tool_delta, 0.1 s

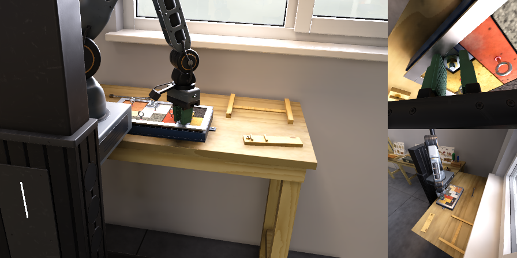R -18 437 1047, 0 100 1, -71 -1 70, 21. Base. Camera 497, 2 41 91, 100 -4 0

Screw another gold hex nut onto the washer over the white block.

R500500492500500500506 B500500500
